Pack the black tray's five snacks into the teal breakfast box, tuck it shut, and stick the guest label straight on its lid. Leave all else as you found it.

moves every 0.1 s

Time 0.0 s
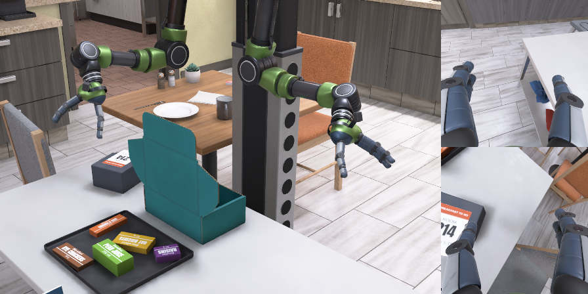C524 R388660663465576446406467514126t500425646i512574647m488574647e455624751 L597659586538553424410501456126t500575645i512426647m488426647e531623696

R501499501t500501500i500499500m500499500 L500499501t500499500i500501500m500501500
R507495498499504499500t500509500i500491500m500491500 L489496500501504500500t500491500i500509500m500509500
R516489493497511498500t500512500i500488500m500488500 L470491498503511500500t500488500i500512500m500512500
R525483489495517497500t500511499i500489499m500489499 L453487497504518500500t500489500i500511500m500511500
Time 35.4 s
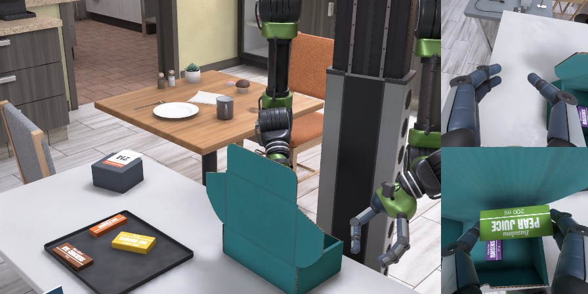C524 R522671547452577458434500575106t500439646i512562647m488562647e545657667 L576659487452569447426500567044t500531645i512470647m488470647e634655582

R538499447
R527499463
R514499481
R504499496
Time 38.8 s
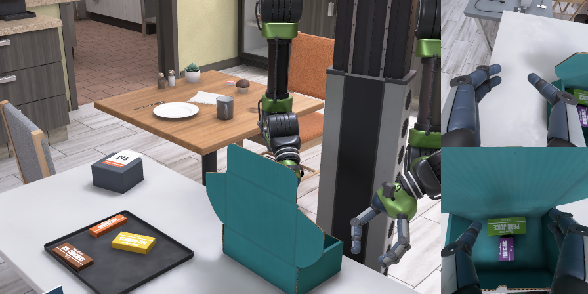C524 R524671544453577456431500572113t500435646i512564647m488565647e544658662 L576659487451569447426500567044t500531645i512470647m488470647e634655582

R456497555501493501500t500501500i500499500m500500499
R455498556500493501500t500504500i500497500m500498500
R455499555500493501500t500496498i500502499m500502499
R455499554500494501500t500496499
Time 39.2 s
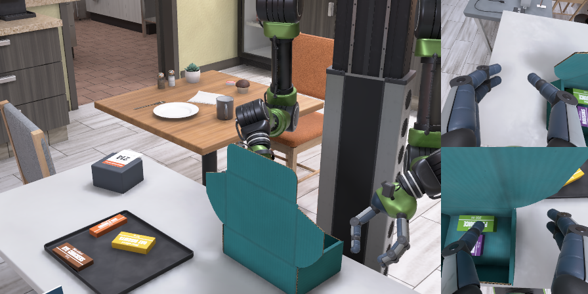C524 R511670560456576453426499567106t500439646i512562647m488563647e551656676 L576659487452569447426500567044t500531645i512470647m488470647e634655582

R455500549501493501500
R453501543501493501500
R451502533501492501500
R449504523501492501500
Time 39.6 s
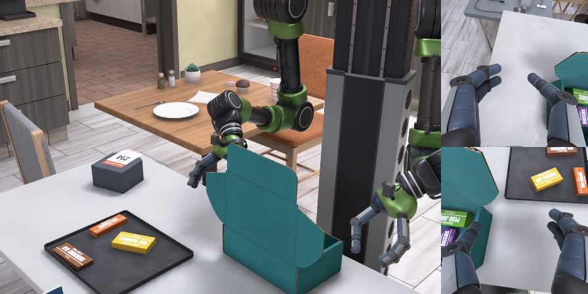C524 R493670577461576448419498559113t500434646i512564647m488564647e559655674 L576659487452569447426500567044t500531645i512470647m488470647e634655581

R447506512501491502500
R446508502502491502500
R444510490502490502500
R443511481502490501500
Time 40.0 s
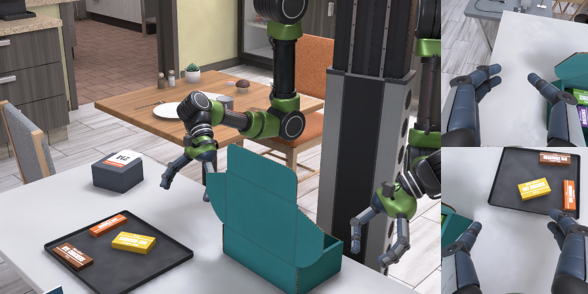C524 R475673579465576445413496549113t500434646i512564647m488564647e548657662 L576659487452569447426500567044t500531645i512470647m488470647e634655581

R442512472501490501500
R442512467501489501500
R441512465501489501500
R445511466501489501500
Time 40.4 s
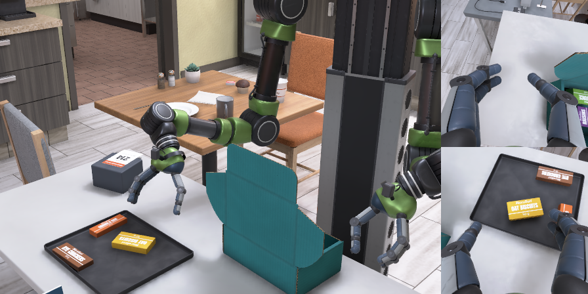C524 R455678568472576442407495538113t500434646i512564647m488564647e527655649 L576659487452569447426500567044t500531645i512470647m488470647e634655582

R461507477
hold
R495500498500499501500 L501499501
hold
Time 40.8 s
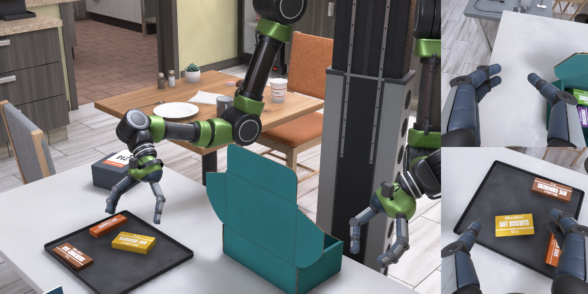C524 R445680562476577440405494531113t500434646i512564647m488564647e516652643 L576659487452569447426500567044t500531645i512470647m488470647e634655582

hold
hold
R500514496
R498528493
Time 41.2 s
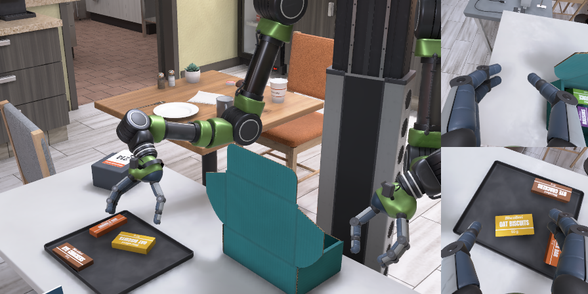C524 R445681561475576440405494531113t500434646i512564647m488564647e516652643 L576659487452569447426500567044t500531645i512470647m488470647e634655582

R498538491
R498537492
R499532494
R499526497
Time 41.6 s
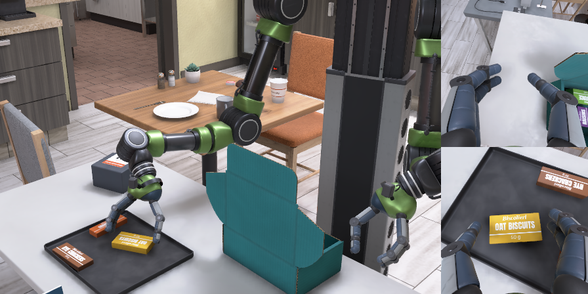C524 R444693558476577440405494531113t500434646i512564647m488564647e515651642 L576659487452569447426500567044t500531645i512470647m488470647e634655582

R500517499
R500508500
hold
Rt500504500i500496500m500496500
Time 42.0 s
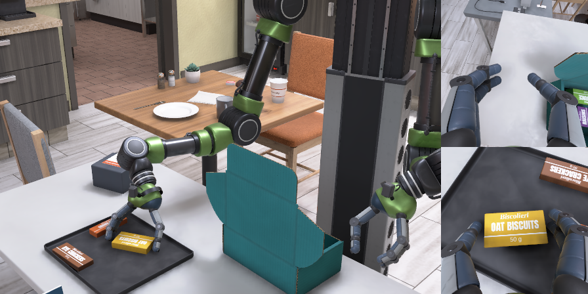C524 R444698558476576440405494531113t500434646i512564647m488564647e515651641 L576659487452569447426500567044t500531645i512470647m488470647e634655582

Rt500512500i500488500m500488500
Rt500512500
R500500501t500503500i500497500m500498500
Rt500506501i500496501m500495501
Rt500511501i500493501m500491501
hold
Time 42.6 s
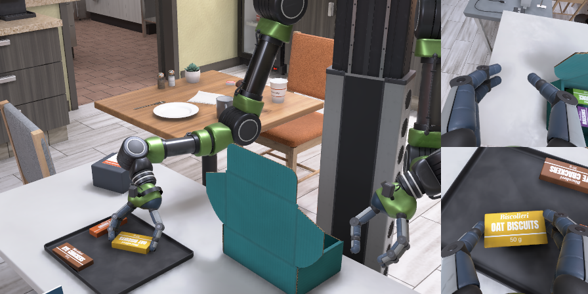C524 R444698558475576440405494531094t500444646i512554647m488556647e515651641 L576659487452569447426500567044t500531645i512470647m488470647e634655582

Rt500512500i500492500m500489500
Ri500492500m500488500
hold
Rm500487501
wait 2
R502486501500501500500
R503471502
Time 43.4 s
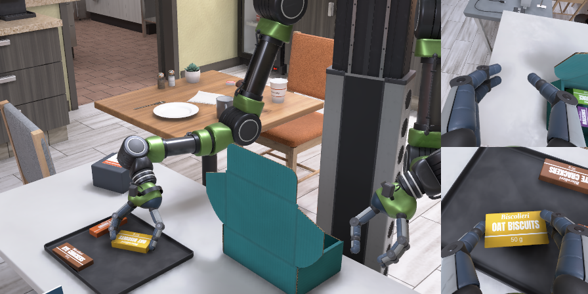C524 R444697558475576440405493531091t500445645i512550647m488557646e515651642 L576659487452569447426500567044t500531645i512470647m488470647e634655582

R508452505500502500500i500498501
R515443510500504500500t500509501m500490501
R526446517500506500500i500499500
R535455522500508500500m500487501
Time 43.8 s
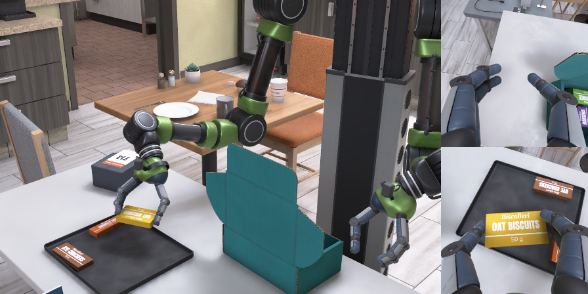C524 R449678562472576442407493536091t500446645i512550647m488557646e519653644 L576659487452569447426500567044t500531645i512470647m488470647e634655582

R546471529500511499500t500510501i500497500m500486501
R553482534499513499500t500512500i500495500m500484500
R558490537499514500500
R559493536500514500500
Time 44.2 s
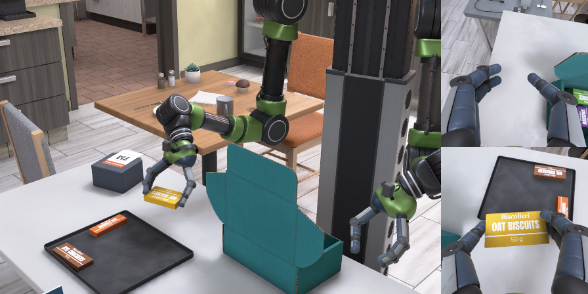C524 R464672571465576446413494548090t500446645i512550647m488557646e537657655 L576659487452569447426500567044t500531645i512470647m488470647e634655582

R558495529500513500500i500496500m500487501
R556496520500512500500t500510501i500497500m500489501
R554497508500511500500t500508501i500498500m500490501
R552498497500510500500t500507501i500499500m500490501
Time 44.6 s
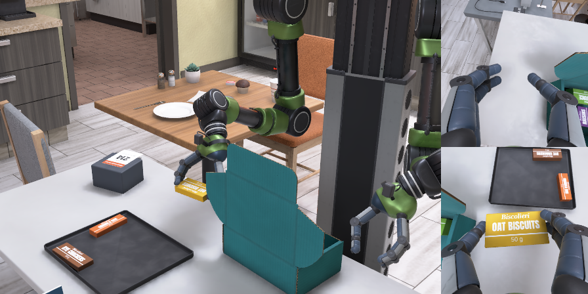C524 R486671579456577453422493562091t500446645i512550647m488557646e556656669 L576659487452569447426500567044t500531645i512470647m488470647e634655581

R550499485499508500500
R548500474499507500500t500509501i500498500m500486501
R546502462499505500500t500511500i500496500m500485501
R544503453499504500500t500512500m500484501
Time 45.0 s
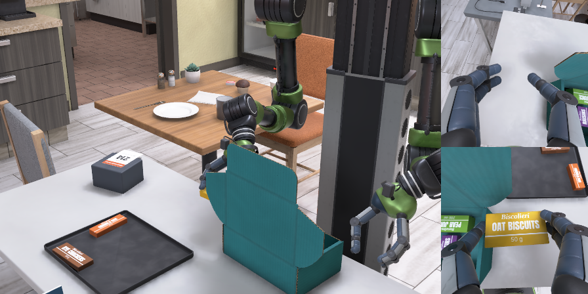C524 R502671570452576457428493569090t500446645i512550647m488557646e555655678 L576659487452569447426500567044t500531645i512470647m488470647e634655581

R543503447499504500500
R543503444500504499500t500511501m500487501
R544503443500503499500t500509501i500497500m500488501
R544503443499503499500t500508501i500498500m500489501
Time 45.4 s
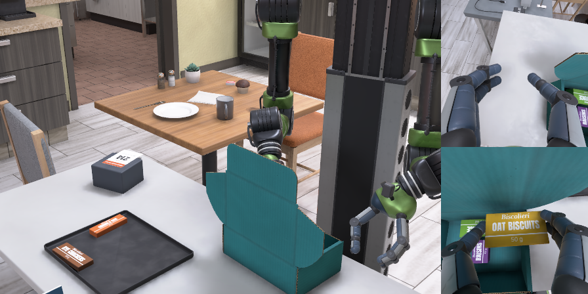C524 R514673553450577459431493572090t500446645i512550647m488557646e546657669 L576659487452569447426500567044t500531645i512470647m488470647e634655581

R544503444499503500500
R541503447499503500500m500486501
R529501463t500511500i500497500m500485501
R515500482
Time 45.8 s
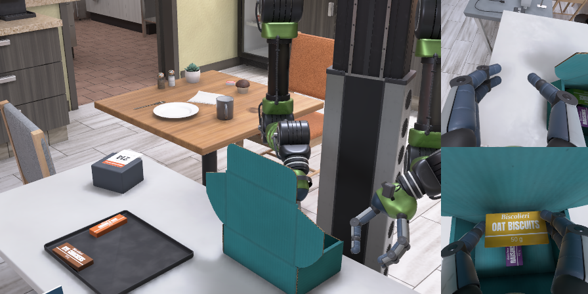C524 R529674534448576461434493575090t500446645i512550647m488557646e544657652 L576659486452569447426500567044t500531645i512470647m488470647e634655582

R505499496
Rt500510501m500488501
Rt500509501i500498500m500489501
Rt500507501i500499500m500490501
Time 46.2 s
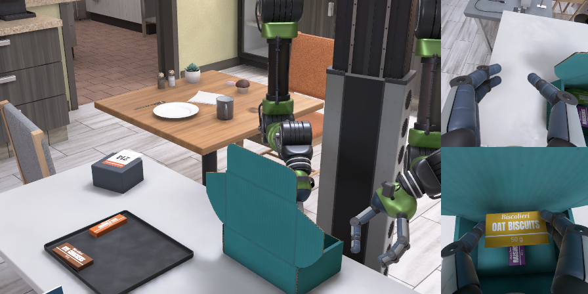C524 R530674534449576461433494574091t500446645i512550647m488557646e544657651 L576659487452569447426500567044t500531645i512470647m488470647e634655582

hold
Rt500509501i500498500m500486501
R499500502t500511501i500497501m500485501
hold
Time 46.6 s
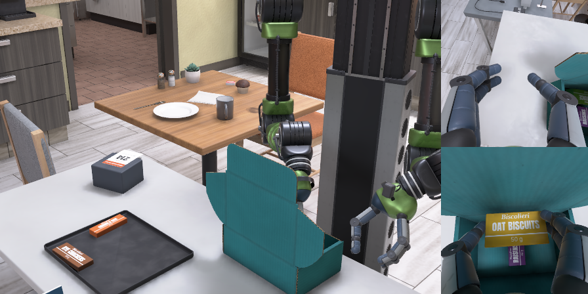C524 R530674534449576461433494574090t500446646i512550647m488557646e544657651 L576659486452569447426500567044t500531645i512470647m488470647e634655582

Rt500512500i500496500m500484501
R499499501i500495500
hold
Rm500485501
Rt500511501i500496500m500487501
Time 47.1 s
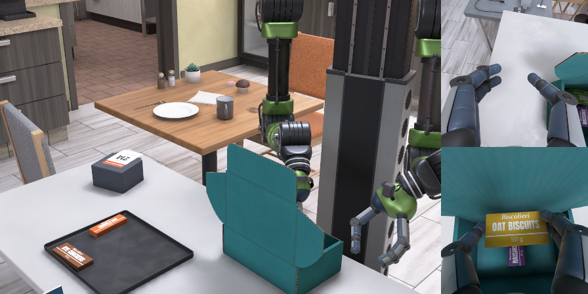C524 R529674534449576460433494574090t500446645i512550647m488557646e544657651 L576659487452569447426500567044t500531645i512470647m488470647e634655582

R500506501t500509501i500497500m500488501
R499518502500499500500
R499529502m500485501
R498533502500498500500t500511501m500484501
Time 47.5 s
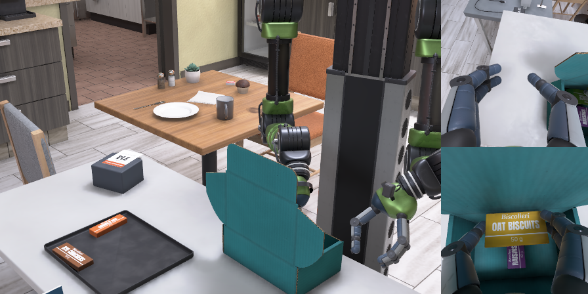C524 R529679534449576460433494574090t500446645i512550647m488557646e544657653 L576659487452569447426500567044t500531645i512470647m488470647e634655582

R499530502500498500500t500512501i500496500
R499524502
R500516502t500506500i500498500m500492501
R500507501t500499500i500499500m500499500
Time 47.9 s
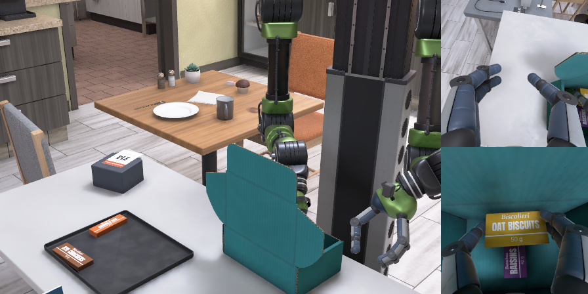C524 R529688534450576460432493573090t500446646i512550647m488557646e544657655 L576659487452569447426500567044t500531645i512470647m488470647e634655582

Rt500498500i500502500m500501500
Rt500497500i500503500m500503500
Rt500497500i500505500m500504500
Rt500493500i500513500m500507500
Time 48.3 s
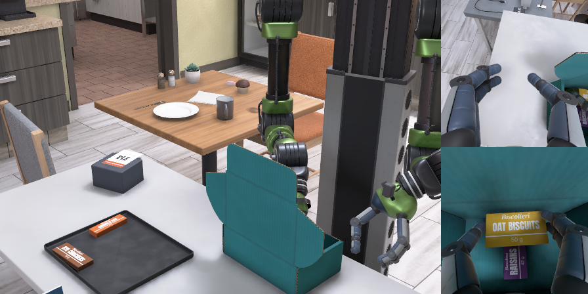C524 R529688534449576460432493573096t500442645i512552647m488560646e544657655 L576659487452569447426500567044t500531645i512470647m488470647e634655582

Ri500514500
Ri500513499m500501500
Rt500498500i500503499
Ri500499500
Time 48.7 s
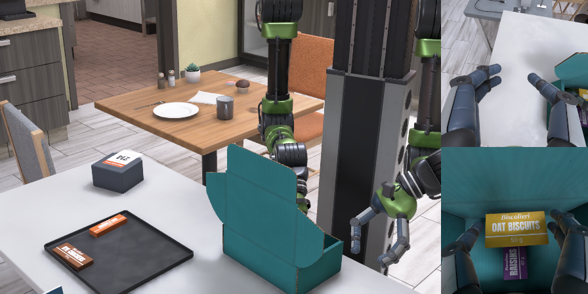C524 R529688534450576460432493573111t500436646i512564646m488563646e544658655 L576659487452569447426500567044t500531645i512470647m488470647e634655581

Ri500497500
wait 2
R501481502
R501463503t500498500i500502500m500502500
R500450510500502499500
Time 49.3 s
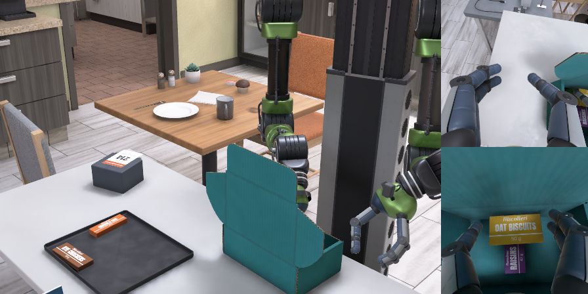C524 R529681534450576459432494573112t500435646i512564646m488564646e544657654 L576659487452569447426500567044t500531645i512470647m488470647e634655582

R497452519500505498500
R488465535500511497500
R478481548499517496500
R470493558499521495500
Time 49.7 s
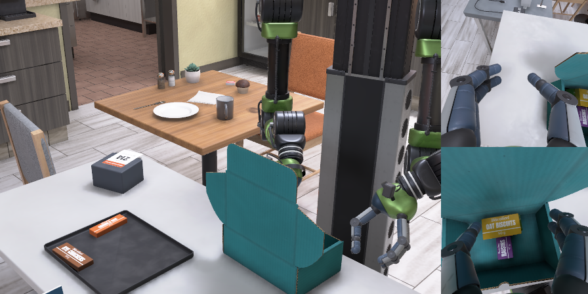C524 R524670546448578466442497581114t500434645i512565646m488565646e544658659 L576659486451569447426500567044t500531645i512470647m488470647e634655582

R467497562499522494500
R466498562499522494500
R466499562499523495500
R466499560500523495500
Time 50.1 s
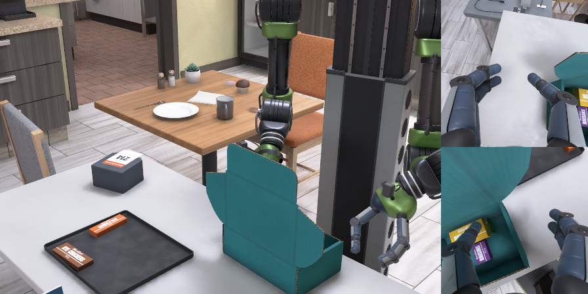C524 R512670567447582478465502594114t500434645i512565646m488565646e545656674 L576659487452569447426500567044t500531645i512470647m488470647e634655581

R464499558500523495500
R460500550500522495500
R455502540499522495500
R448504526499522495500
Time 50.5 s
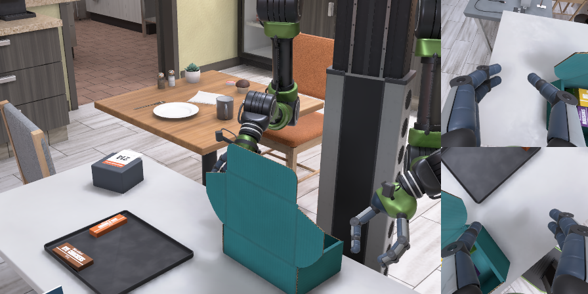C524 R498670584449585492490504599114t500434645i512565646m488565646e551654683 L576659487452569447426500567044t500531645i512470647m488470647e634655581

R441505513499522494500
R435506502500522495500
R432507496500522495500
R430507493500522495500
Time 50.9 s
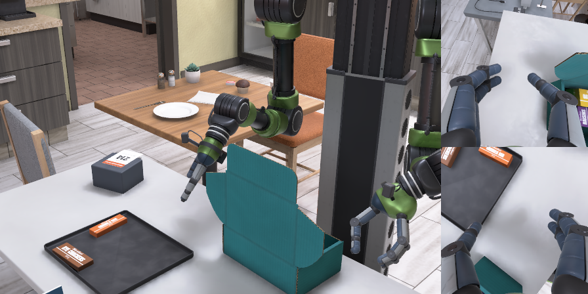C524 R477673585454589504516504599114t500434645i512565646m488565646e550657669 L576659486452569447426500567044t500531645i512470647m488470647e634655581

R429507492499522495500
R428506491499522495500
R428506491499522495500
R428506491499522495500
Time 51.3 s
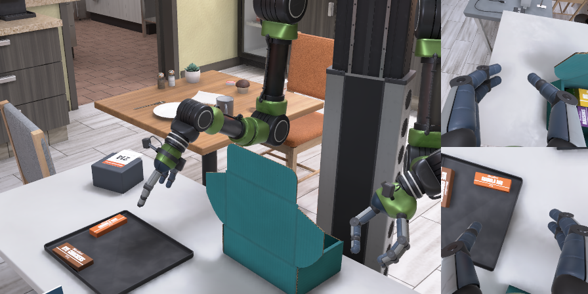C524 R453676582463592514542503591114t500434645i512565646m488565646e537657652 L576659487452569447426500567044t500531645i512470647m488470647e634655582

R428507491499521495500
R428507491499521495500
R432506492499520495500
R452503494499514497500
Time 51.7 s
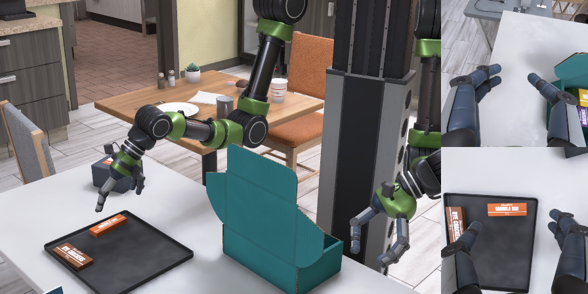C524 R432678580473594521561500580114t500434645i512565646m488565646e520652637 L576659487452569447426500567044t500531645i512470647m488470647e634655582

R475501497
hold
R500498500500501501500
hold
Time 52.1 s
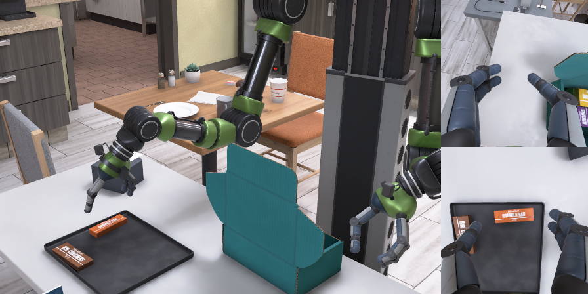C524 R426678579475594522566500575114t500434645i512565646m488565646e515650634 L576659487452569447426500567044t500531645i512470647m488470647e634655582

hold
R500500500
R499508500i500501500
R497523501
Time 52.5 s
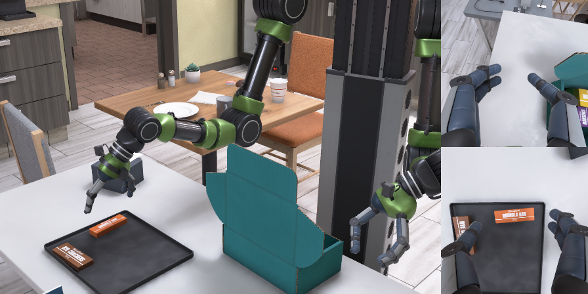C524 R426680579475594522566500575114t500434645i512565646m488565646e515650634 L576659487452569447426500567044t500531645i512470647m488470647e634655582

R496535502
R495540502
R496537501
R497532501
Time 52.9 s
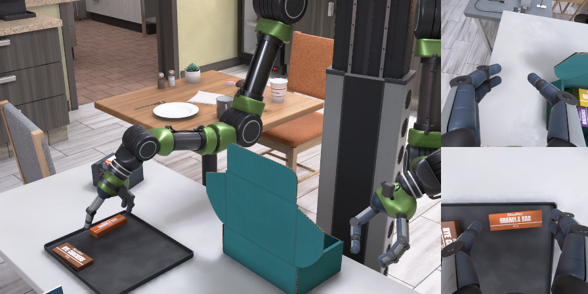C524 R424692579475594522566500575115t500434645i512566646m488565646e515650635 L576659487452569447426500567044t500531645i512470647m488470647e634655582

R499523502
R500512502
hold
hold
Rt500508500i500491500m500491500
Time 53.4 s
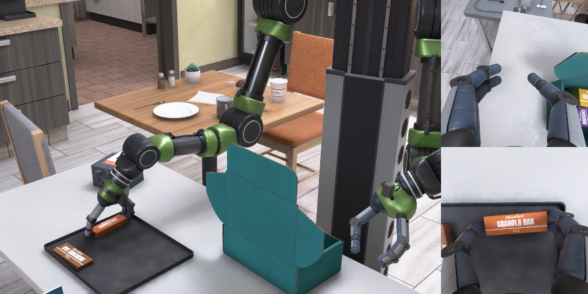C524 R424698579475594522566500575115t500434645i512566646m488565646e516650636 L576659487452569447426500567044t500531645i512470647m488470647e634655582

R500500500t500502501i500498501m500498501
Rt500506501i500495501m500495501
Rt500510501i500492501m500491501
Rt500513501i500489501m500489501
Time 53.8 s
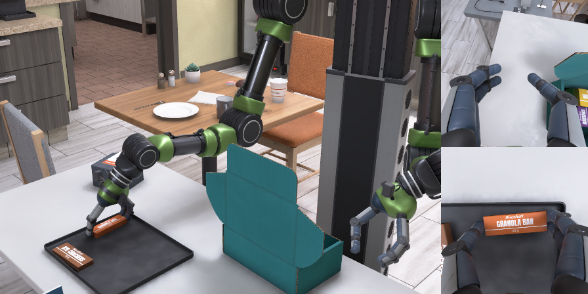C524 R424698579475594522566500575102t500441646i512560647m488561647e515650635 L576659487452569447426500567044t500531645i512470647m488470647e634655582

hold
Rt500510501i500490501m500490501
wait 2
R502487501499499500500
R504472502499498500500
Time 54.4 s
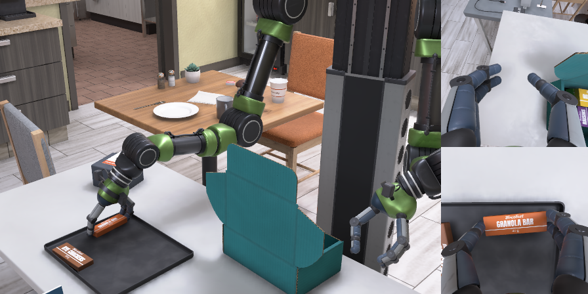C524 R424696579475594522565500576100t500442646i512559647m488559647e515650635 L576659487452569447426500567044t500531645i512470647m488470647e634655582

R509454504499495501500
R517445506500492500500
R528446508500488500500
R537455511500484500500
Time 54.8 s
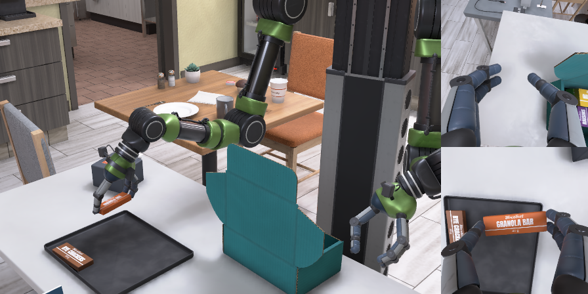C524 R430679581472594519557501582100t500442646i512559647m488559647e518651637 L576659487452569447426500567044t500531645i512470647m488470647e634655582

R547470514500481500500
R555483517501479500500
R562491519501477499500
R564494519501477499500
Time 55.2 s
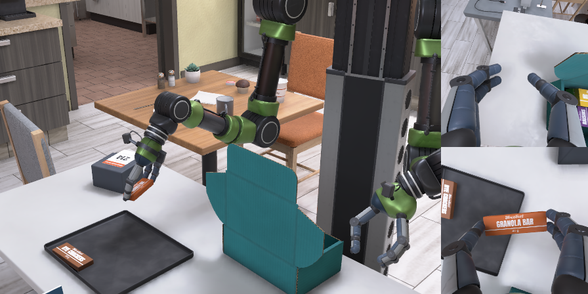C524 R448672586468594512535500594100t500442646i512559647m488559647e529656646 L576659487452569447426500567044t500531645i512470647m488470647e634655582

R564495517500477499500
R563496514500477499500
R562497509500478499500
R562498503501478499500
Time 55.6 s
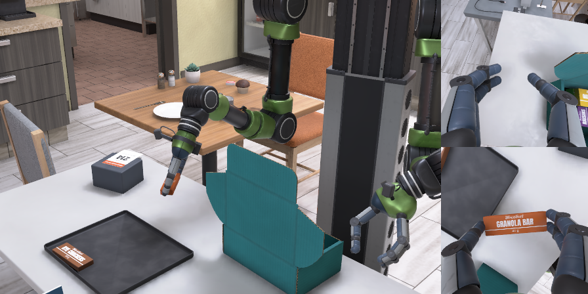C524 R467671590466594504513500599100t500442646i512559647m488559647e543658659 L576659487452569447426500567044t500531645i512470647m488470647e634655582

R560498496500479500500
R559499490500479500500
R558500483500480499500
R557501478500481499500
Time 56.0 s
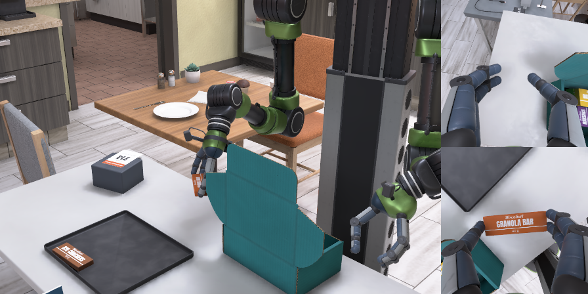C524 R489670586466594495485500599100t500442646i512559647m488559647e551657668 L576659487452569447426500567044t500531645i512470647m488470647e634655581

R556502471500482499500
R555503465500482499500
R554503460500483499500
R554503457500483499500
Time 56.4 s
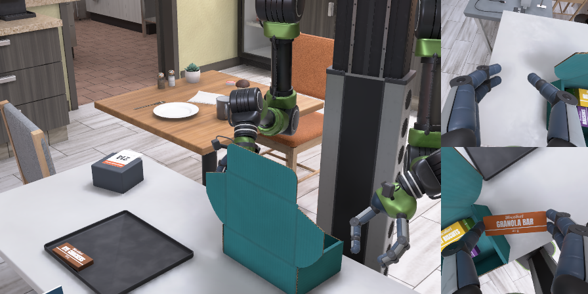C524 R508671574468594489465499594100t500442646i512559647m488559647e549657670 L576659487452569447426500567044t500531645i512470647m488470647e634655581

R553503456500483499500
R553503455500483499500
R553504455499483499500
R554504455499483499500
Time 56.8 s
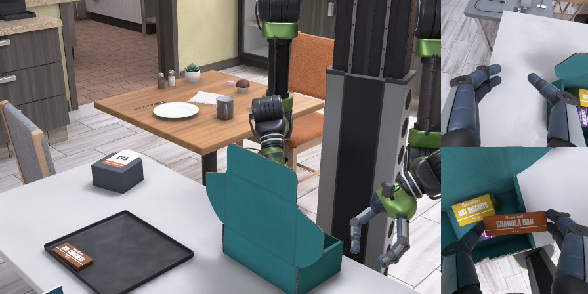C524 R525672559471594483448499585100t500442646i512559647m488559647e544658662 L576659487452569447426500567044t500531645i512470647m488470647e634655581

R554503456499483499500
R551502458500484499500
R536502470500489499500
R520501484
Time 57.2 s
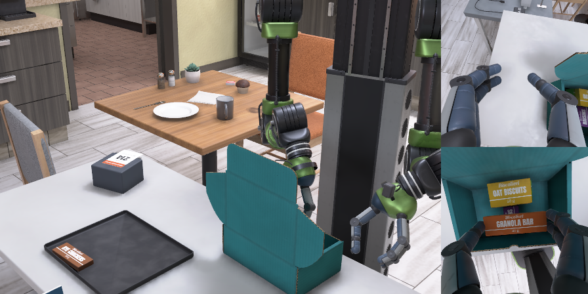C524 R540673547474594479435499576100t500442646i512559647m488559647e544657650 L576659487452569447426500567044t500531645i512470647m488470647e634655582

R507500496499498499500
hold
hold
hold
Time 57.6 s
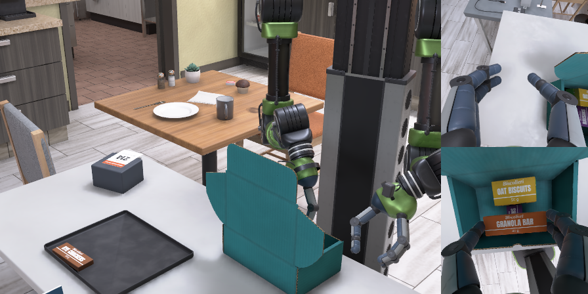C524 R542673546475594478434500575100t500442646i512559647m488559647e544657650 L576659487452569447426500567044t500531645i512470647m488470647e634655582

R499516500
R499532500
R498543500
R498543500500501500500
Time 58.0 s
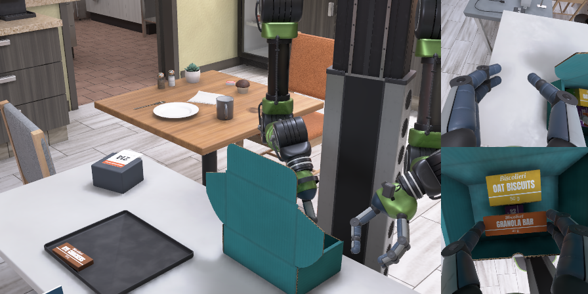C524 R541684545475594478434500575100t500442646i512559647m488559647e544657652 L576659487452569447426500567044t500531645i512470647m488470647e634655582

R499536501
R500527501t500508501i500493501m500493501
R500515501t500503500i500498500m500498500
Rt500499500i500501500m500501500
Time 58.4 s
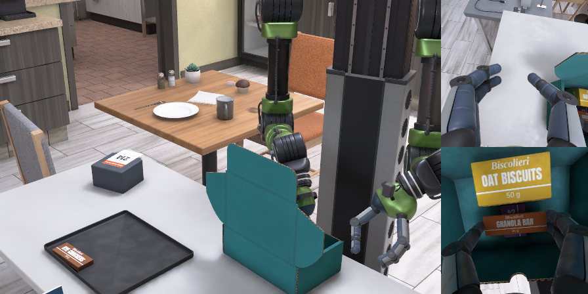C524 R541693545475594479435500576101t500441646i512560647m488560646e544657655 L576659487452569447426500567044t500531645i512470647m488470647e634655582

Rt500498500i500502500m500502500
Rt500497500i500503500m500503500
Rt500496500i500504500m500504500
Rt500496500i500503500m500504500
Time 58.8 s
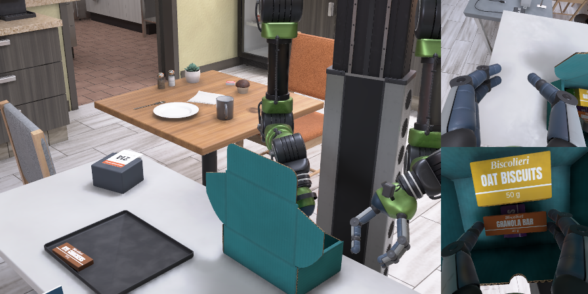C524 R541693545475594478435500576109t500437646i512564647m488564646e544658655 L576659487452569447426500567044t500531645i512470647m488470647e634655582

Rt500497500
Rt500498500i500501500
Rt500498500
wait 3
R501481501
R501463502
